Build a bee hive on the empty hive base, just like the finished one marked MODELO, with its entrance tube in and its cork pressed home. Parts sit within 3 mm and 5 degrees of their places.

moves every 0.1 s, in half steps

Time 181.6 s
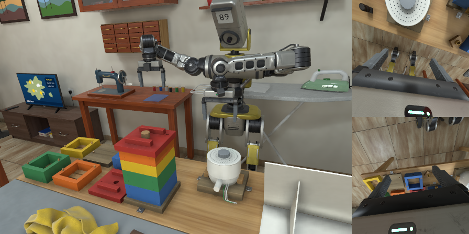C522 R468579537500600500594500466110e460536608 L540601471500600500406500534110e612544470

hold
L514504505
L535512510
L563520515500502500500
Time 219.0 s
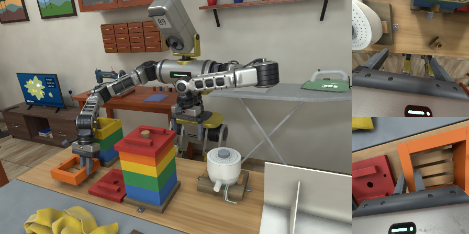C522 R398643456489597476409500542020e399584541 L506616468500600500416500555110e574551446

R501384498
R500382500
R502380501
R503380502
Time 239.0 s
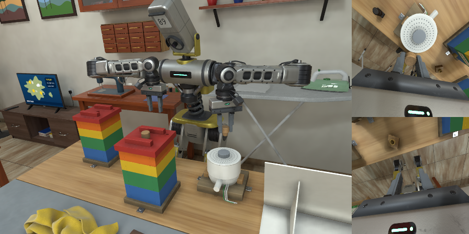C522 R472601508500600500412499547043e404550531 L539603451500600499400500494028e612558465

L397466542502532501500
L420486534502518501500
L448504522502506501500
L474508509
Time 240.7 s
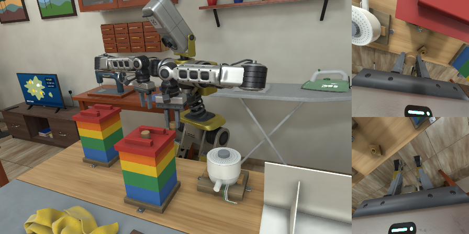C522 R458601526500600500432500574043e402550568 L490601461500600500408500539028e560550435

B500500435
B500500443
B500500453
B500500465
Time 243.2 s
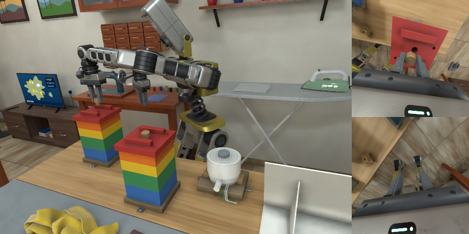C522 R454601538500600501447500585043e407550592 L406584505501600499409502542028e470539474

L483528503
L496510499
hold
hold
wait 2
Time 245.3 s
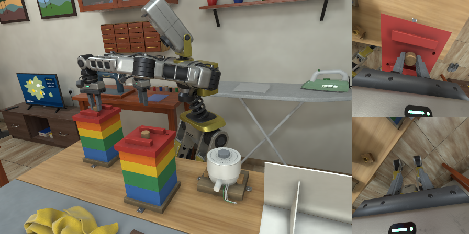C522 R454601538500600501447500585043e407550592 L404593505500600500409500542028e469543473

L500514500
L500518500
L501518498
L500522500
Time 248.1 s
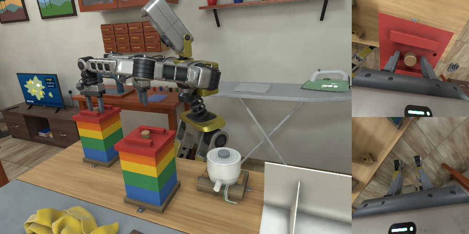C522 R454601537500600500447500585043e407550592 L404595505500600500409500542054e469544473

R511524466 L500466500
R517534451 L501454498
R521542439500500500504 L501446498
R528554419 L500432500
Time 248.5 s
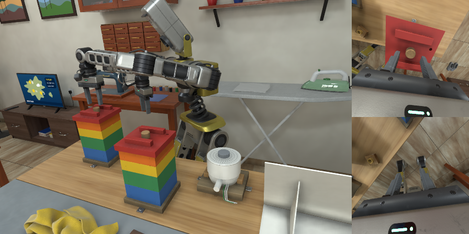C522 R458609525500600501447499585047e408553580 L404584505500600500409500542054e469540475

R534564407502504494500 L500420500503500500500
R541566407511520478500 L500430500
R544562414519536459500 L500450500
R545558416521542449500 L499476502
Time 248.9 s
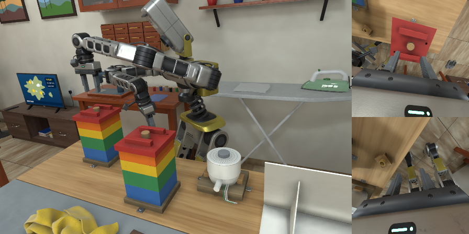C522 R467623505522597509463499593047e415565562 L404570505500600501409500542054e470534480

R544556414518544444500
R544554411512546445500 L500500500
R540550416508542447500
R533540430504530463500
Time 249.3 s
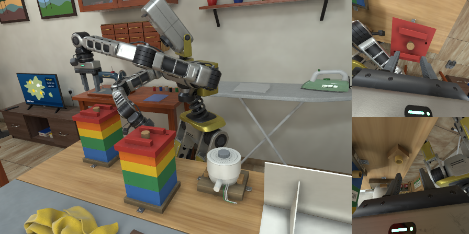C522 R475634487559581505492500600047e423584554 L404570505500600501409500542054e470534481

R523532447501516481500
R500500497500500500500
R500502497501500498500
R500502500
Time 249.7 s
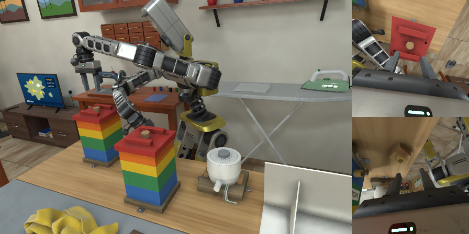C522 R475633487558581505492500600047e424584553 L404570505500600501409500542054e470534481

hold
hold
R498500499500500500500e498492499
Re496484499
Re495476497
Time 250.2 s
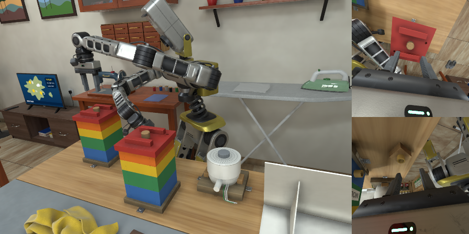C522 R475634487558581505492500600047e423583553 L404570505500600501409500542054e470534481

hold
hold
hold
hold
hold
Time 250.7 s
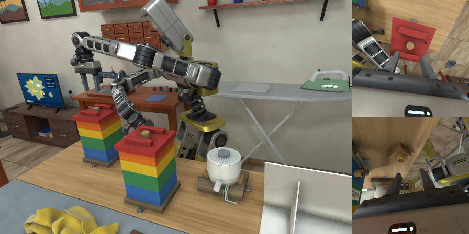C522 R475633487558581505492500600047e423581553 L404570505500600501409500542054e470534481

R501492498487490501500
R500486497474480501500
R498484496463470503500
R499486494454460506500
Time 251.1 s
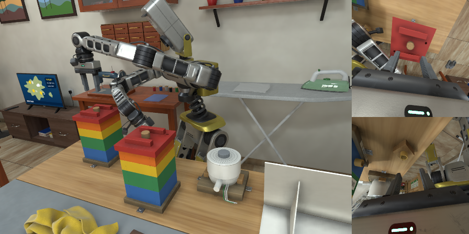C522 R475631486557582499478517596047e421580555 L404570505500600501409500542054e470534481

R502486494448456507500
R503486492447456509500
R506488492449456513500
R507490490450456516500
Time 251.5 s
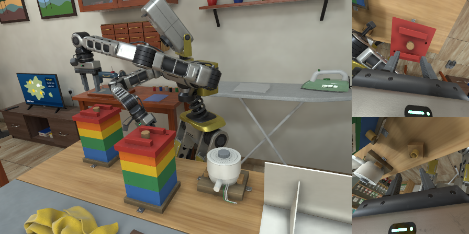C522 R476628485552584485446547570047e418580559 L404570505500600501409500542054e470534481

R508496489451454517500
R508504489452454520500
R507510490452456523500
R503514492453456525500
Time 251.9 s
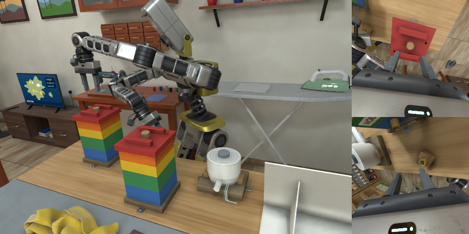C522 R477628482547583471420554527047e417582562 L404570505500600501409500542054e470534481

R501516496454456526500
R501514496456456528500
R499514494456458530500
R499516494457458533500
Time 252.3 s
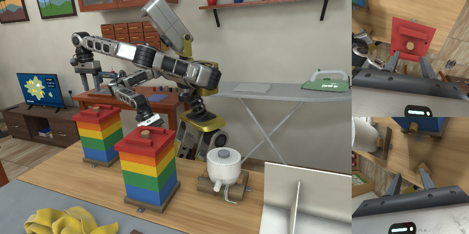C522 R477632481540581457409536481047e416583565 L404570505500600501409500542054e470534481

R499516494460458535500
R498514496464462533500
R500520497473474525500
R498526499484484516500
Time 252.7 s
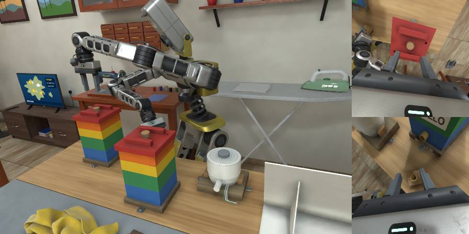C522 R477635480535578447412507452047e415584567 L404570505500600501409500542054e470534481

R500518500
hold
R500500500500500500500
hold
R500502500
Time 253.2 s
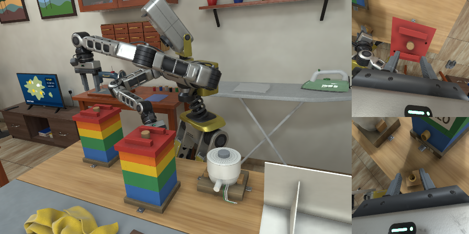C522 R477638480534577445415500448047e415585567 L404570505500600501409500542054e470534481

R500518500
R499534502
R499536502
R499530502e504512501
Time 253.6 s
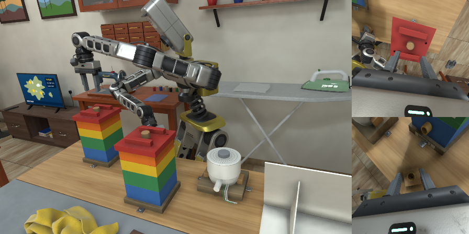C522 R477644480534577445415500448047e416588567 L404570505500600501409500542054e470534481

R500526500e504508498
R500524500
R500514500
R500504500
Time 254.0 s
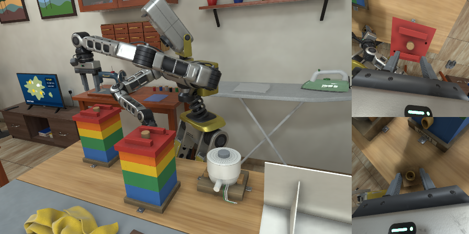C522 R477648480534577445415500448047e417590567 L404570505500600501409500542054e470534481

hold
R500500500500500500460
R500500500500500500460
R500500500500500500467
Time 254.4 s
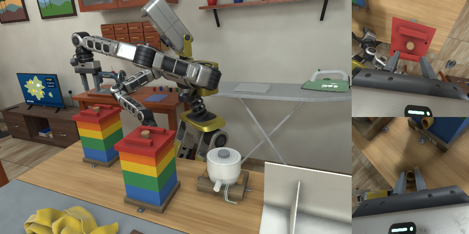C522 R477648480534577445415500448023e417590567 L404570505500600501409500542054e470534481

hold
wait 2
R500480500
R498460503499500502500
R492450519497496505500
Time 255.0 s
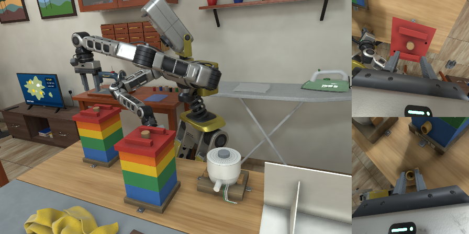C522 R477644481533577445415500448023e416588567 L404570505500600501409500542054e470534481

R482454539491488513500
R466470569477470533500
R453490594463454552500e459464596
R448504605460446563500
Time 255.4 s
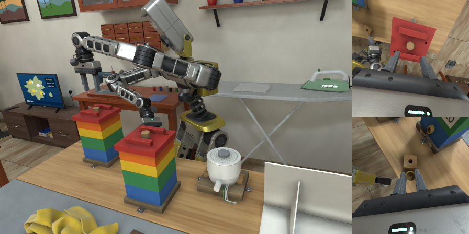C522 R468637498526573437437464432023e409581582 L404570505500600501409500542054e470534481

R445510606461444568500
R436512597463446569500e495504646
R428512591466448572500e516518661
R417514583470450577500e534514659
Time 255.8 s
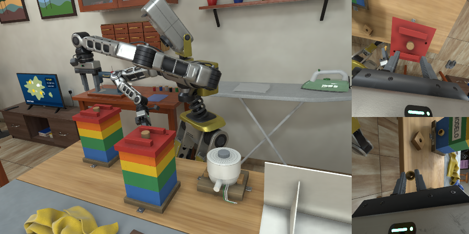C522 R456639517516567428489429431023e408580613 L404570505500600501409500542054e470534481

R406514573471452580500e549502645
R397514562474454582500e552492620
R390514552479458581500e547486590
R384514536484466572500e532486555
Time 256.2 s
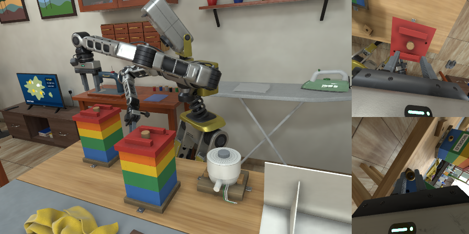C522 R431642532502558419561435455023e419579640 L404570505500600501409500542054e470534481

R387512518487474557500e512488521
R419508487494486533500e491498489
R455502463499496512500e479506468
R482498470
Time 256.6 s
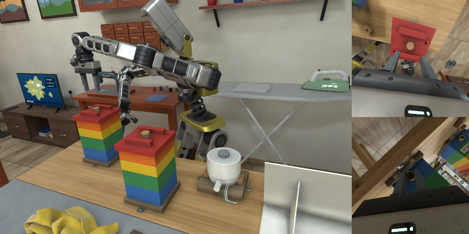C522 R416644529499555416577447464023e418578639 L404570505500600501409500542054e470534481

hold
R500500500
hold
hold
hold
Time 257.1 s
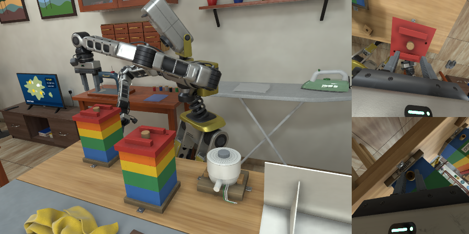C522 R416644529498555416577447464023e418578638 L404570505500600501409500542054e470534481

R499500494
R495500489499498502500
R494500488
R495500489500500500500
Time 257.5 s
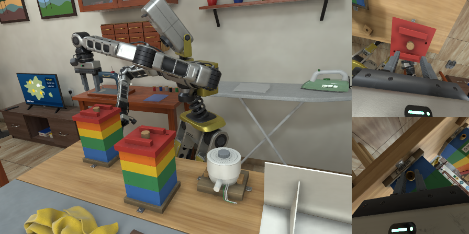C522 R415644527499555416577448465023e417579636 L404570505500600501409500542054e470534481

R497500490
R496500492e501510496
hold
R500500497
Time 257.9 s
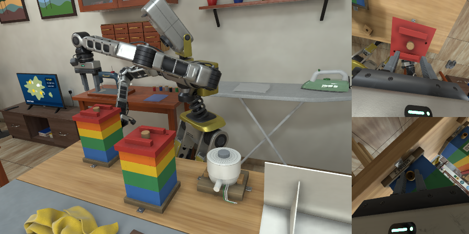C522 R414644526499555416577447464023e416580635 L404570505500600501409500542054e470534481

hold
R500500500
R500500500
R496500495
R494500488
